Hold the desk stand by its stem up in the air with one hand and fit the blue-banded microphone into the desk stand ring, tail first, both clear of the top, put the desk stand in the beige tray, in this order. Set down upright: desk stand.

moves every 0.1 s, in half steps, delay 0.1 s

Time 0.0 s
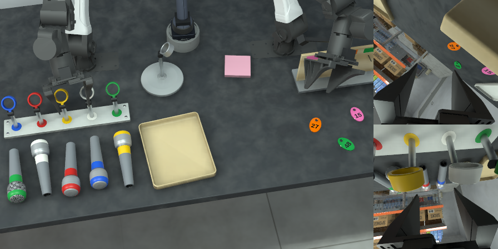C556 R417829488522570432593507537075 L577830502479568429582551524075

hold
R500494493 L496490505
R502488482503502501493 L488474510502500499496
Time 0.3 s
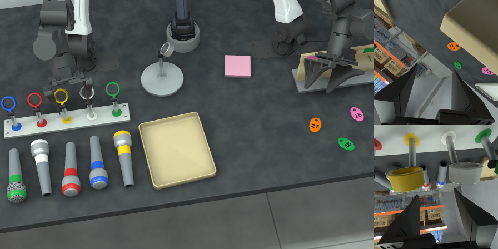C556 R417829488522570432593507537075 L577830502479568429582551524075

R508482461513506501500 L465464520513500501500
R519484442522508505487 L438462526525502502494
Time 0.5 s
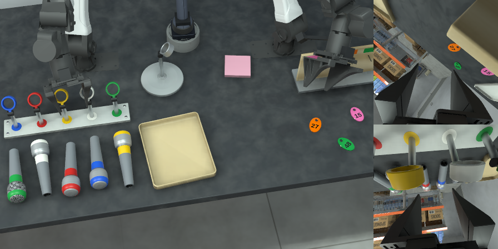C556 R417829487522571433593506537068 L576830503478568430582551525071

R534502428536512508500 L409478529540504507500
R543526424550518510500 L392498525553504511494
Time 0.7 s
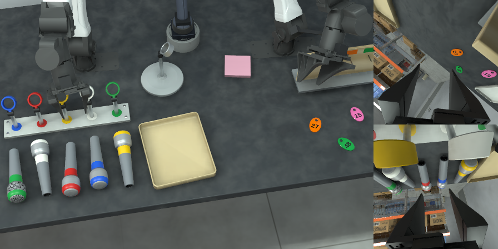C556 R419827480519577439594505534055 L569826506476575438582550529065

R549542425557520510500 L384510523558504512500
R549548429557520510500 L379508524560504511494
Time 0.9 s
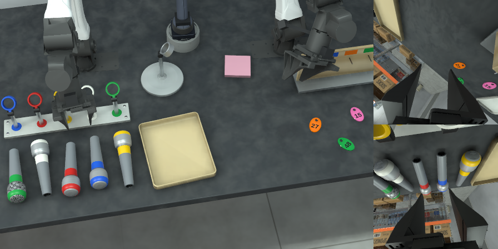C556 R423830472513587452596502529055 L558826508472583453580548536059

R542544444550516510500 L378504525560506511500
R533538459540512510500 L377502523558506512497
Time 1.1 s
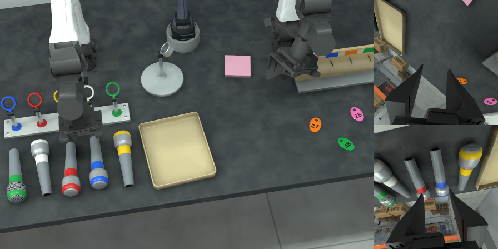C556 R427834465508594467597500523055 L547827511467590470579543543053

R522526476529508507500 L376506519560504511500
R515518486518506505500 L374508516560504511500
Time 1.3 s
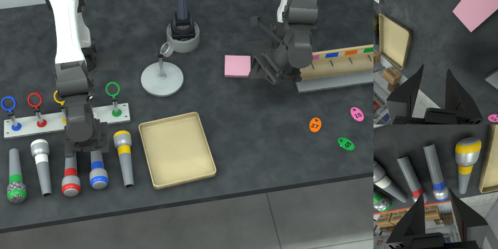C556 R430837462505597477598500520055 L536828513463592488579538549050

R508510490511504502500 L372508517561506513500
L375506524559506514500
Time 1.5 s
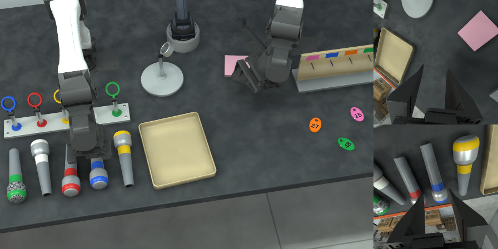C556 R431838461504598482598500519055 L524829514460591506578531554050

L373506528560506515500
L373504528559504514500
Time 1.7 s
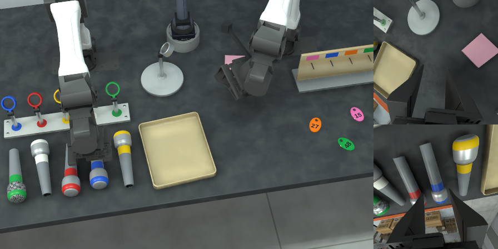C556 R431838460503598483598500519055 L513830517457587524578523558050

L374504523561504513500
L380502521560506511500
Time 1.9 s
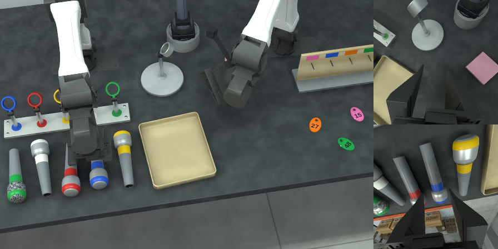C556 R431838460503598483598500519055 L501830519454579540578516560050

L393502520553504511500
L412502519542502509500
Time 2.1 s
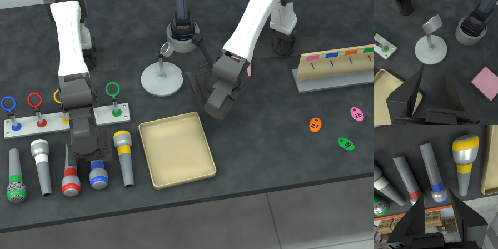C556 R431838460503598483598500519055 L491830521452569555579508560050

L437502517530502506500
L457504511521502503500
